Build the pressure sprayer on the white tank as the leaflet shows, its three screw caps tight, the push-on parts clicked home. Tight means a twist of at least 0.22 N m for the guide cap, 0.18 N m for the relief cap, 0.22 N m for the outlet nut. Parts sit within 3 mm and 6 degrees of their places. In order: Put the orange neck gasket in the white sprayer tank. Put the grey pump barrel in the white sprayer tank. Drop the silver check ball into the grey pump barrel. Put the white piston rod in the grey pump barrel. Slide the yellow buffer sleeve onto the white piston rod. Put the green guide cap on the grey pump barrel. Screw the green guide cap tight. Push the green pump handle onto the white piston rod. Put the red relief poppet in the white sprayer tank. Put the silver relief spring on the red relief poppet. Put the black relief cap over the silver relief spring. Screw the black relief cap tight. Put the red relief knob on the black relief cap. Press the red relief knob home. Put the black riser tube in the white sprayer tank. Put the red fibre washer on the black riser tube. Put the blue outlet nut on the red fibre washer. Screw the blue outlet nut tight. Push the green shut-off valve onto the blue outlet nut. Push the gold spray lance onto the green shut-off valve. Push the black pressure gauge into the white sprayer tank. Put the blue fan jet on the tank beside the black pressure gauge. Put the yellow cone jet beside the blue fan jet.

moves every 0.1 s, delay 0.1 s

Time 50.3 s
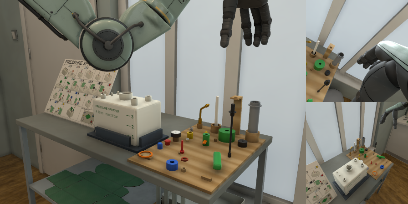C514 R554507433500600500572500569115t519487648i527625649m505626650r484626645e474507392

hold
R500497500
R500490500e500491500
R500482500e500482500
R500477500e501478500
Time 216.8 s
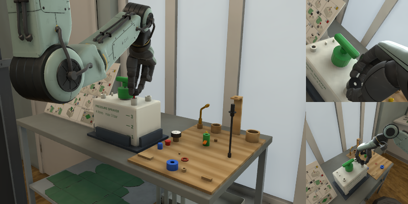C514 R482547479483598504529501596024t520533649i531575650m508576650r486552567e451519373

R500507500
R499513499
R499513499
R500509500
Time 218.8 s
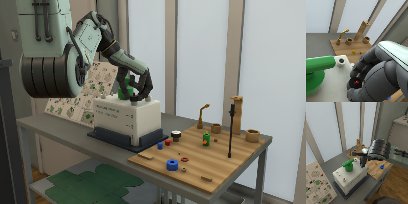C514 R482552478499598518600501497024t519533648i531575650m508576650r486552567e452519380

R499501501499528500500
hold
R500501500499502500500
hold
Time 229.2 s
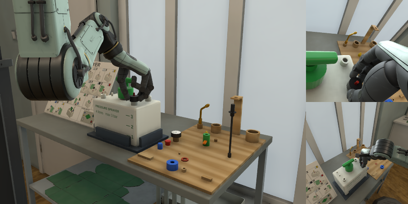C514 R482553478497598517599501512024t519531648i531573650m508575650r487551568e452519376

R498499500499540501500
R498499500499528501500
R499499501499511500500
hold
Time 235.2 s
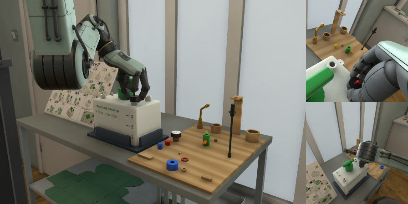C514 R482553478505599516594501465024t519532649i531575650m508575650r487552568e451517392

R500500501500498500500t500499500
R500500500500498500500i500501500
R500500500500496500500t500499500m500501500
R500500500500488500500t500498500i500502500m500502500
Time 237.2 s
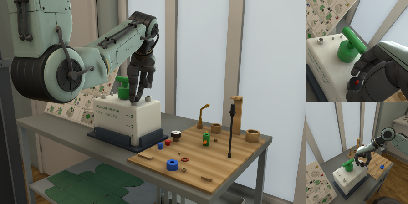C514 R482553479483599502512501599034t520530649i531582651m508582650r487548580e452519374

hold
hold
Rt500501500i500497500m500499500
R500500500500501500500t500505500i500494500m500495500
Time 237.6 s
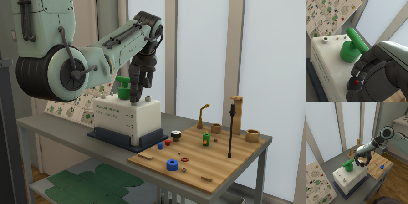C514 R482553479483599501508501600034t520530649i531582651m508582650r487548580e453519376

R500500501500502500500t500506500i500493500m500494500
Rt500501500i500493500m500494500
R499500500500501500500i500493499m500494499
R499500500500502500500t500504499i500497499m500498499
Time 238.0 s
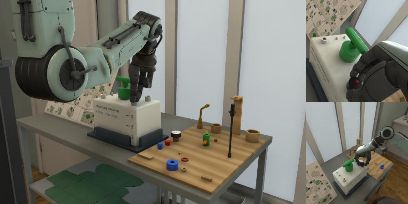C514 R482553479483599501510501600026t519531649i531575651m508576651r487548580e453519375

R500500500500504500500t501511498i499495498m500497498r500500498
R500500499500512500500t502517496i499494498m499495498r500500496
R500500498500521500500t502520495i498492497m499493497
R500500499500525500500t502519495r500500496
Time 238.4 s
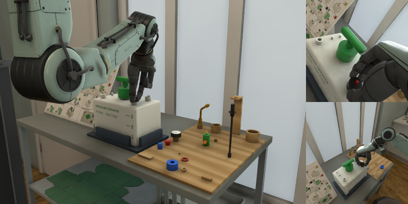C514 R482553479483599503523501597024t519532649i531574650m508576650r487549577e452519373

R500500499500527500500t503517496i498491497r500500497
R500500499500528500500r500500497
R499500499500528500500r500501497
R499500499500528499500
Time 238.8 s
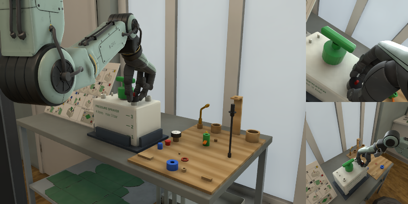C514 R482553478485598509561501580024t519533649i531574650m508576650r487549573e449519367

R499500499500529499500r500501497
R499500500500530500500
R499500500500530500500r500501497
R499500500500532500500
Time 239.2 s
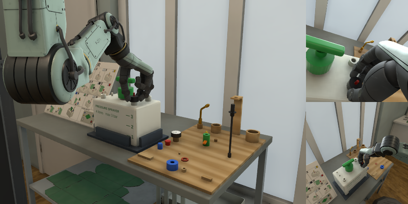C514 R482553478492599515589501545024t519533649i531575650m508576650r487550570e451519369

R499500500500536500500
R499500500499538501500r500501499
R498500500499540501500
R498500500499538500500
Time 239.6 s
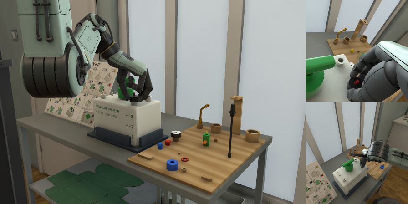C514 R482553478501598518600501492024t519533649i531575650m508576650r487551568e451519380

R499499501499523500500
hold
R500500500
hold
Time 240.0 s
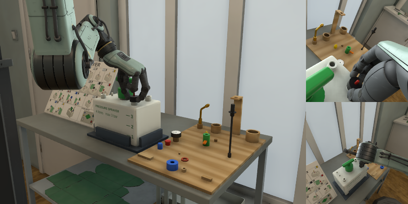C514 R481553478506598516593500464024t518533649i531575650m508576650r487551568e451517392

hold
Rt502512497i499493498m500495498
R500500500500499500500t501503499i500498499m500498499
R500500500500498500500t500499500i500501500m500501500
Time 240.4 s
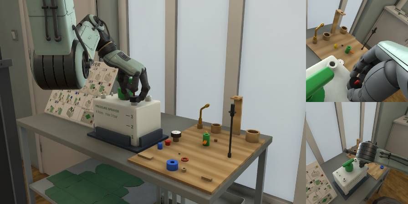C514 R481553478506599516594500465024t519533649i531575650m508576650r487551568e451517392

hold
R500500500500498500500t500499500i500501500m500501500
R500500500500496500500i500501500m500501500
R500500500500488500500t500497500i500503500m500503500
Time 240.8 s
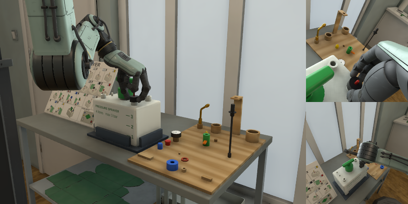C514 R481553478505599516595500468028t518531649i531577650m508578650r487551568e451518391

R501500500500479500500t500496500i500504500m500504500
R502500499500470501500t500498500i500503500m500504500
R501500499500463501500t501500500i500503500m500502500r500498504
R501500500501463500500t501502500r500497507
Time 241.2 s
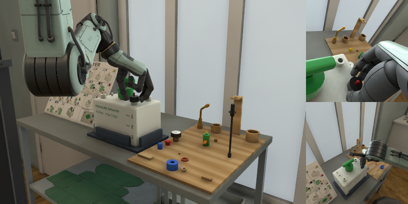C514 R482553478498599516600501504035t518528649i531581650m508582650r487551568e451519382

R501499500501465500500r500497508
R501499501501467500500r500499507
R501500501501469500500r500500505
R501500500501471500500
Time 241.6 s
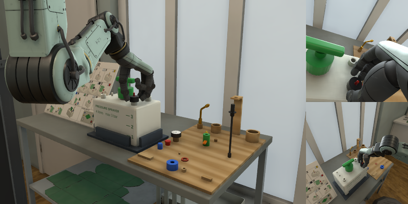C514 R482553478489599512581502559034t519529649i531582650m508582650r487548578e451519368

R500500501501472500500
R500500501501472500500
R501500501501472500500
R501500501500472500500r500500501
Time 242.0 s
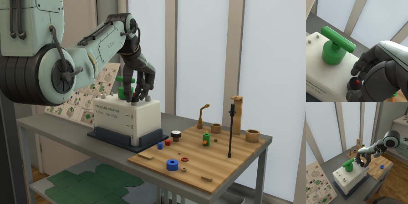C514 R482553479485599508548500587034t519529649i531582650m508582650r487548579e449519368

R500501501500471500500
R500500501500470501500
R501500500500478501500
R501499501500490500500
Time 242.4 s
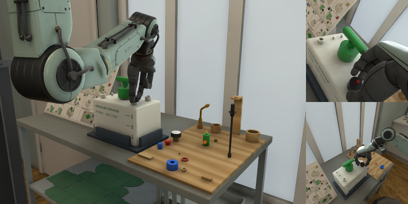C514 R482553479483599502512501599034t519529649i531582650m508582650r487548580e452519373

hold
Rt500501500
Ri500498500
R500500500500501500500i500495500m500496500
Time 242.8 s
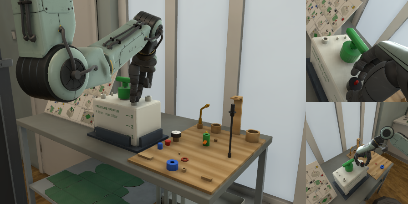C514 R482553479483599501508501600034t519529649i531582650m508582650r487548580e453519376

Ri500494500m500495500
R500501500500502500500i500493500m500495500
Ri500493500m500495500
R499500499500502500500i500493500m500495500
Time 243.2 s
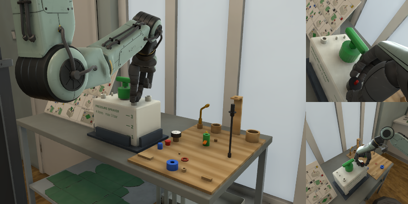C514 R482553479483599501510501600028t519529649i531575651m508577650r487548580e453519375

R500500500500502500500i499499499m500495500
R500500499500508500500t501506499i499495498m500498499
R500500498500517500500t501512498i499493498m500497498r500500497
R500500498500524500500t502517496i498490497m500494497r500500496
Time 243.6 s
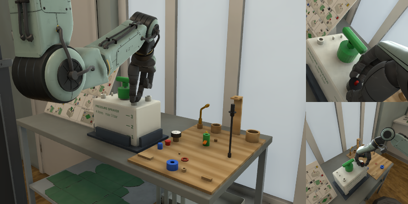C514 R482553479483599503520501598025t519530649i531573650m508575650r487548580e452519374

R500500498500527500500t502515496i498491497
R500500498500528500500t502516496i498490497m500493497r500500496
R500499499500528500500m500492497
R500500499500528499500t502515497r500500497
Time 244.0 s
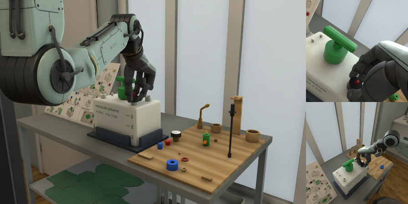C514 R482553479486598510561501579023t519532649i532573651m508575650r487548574e449519367

R499500499500528499500r500501497
R499500499500529500500
R499500499500531501500r500501497
R499500499499531500500
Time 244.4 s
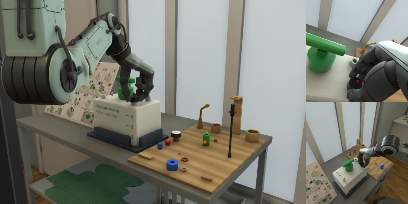C514 R482553478491598515587500550023t518532649i532573651m508575650r487549571e451519368

R499500499499534500500t503515496r500501497
R499500499500537500500
R498500499500539500500
R498500500499540501500r500501499
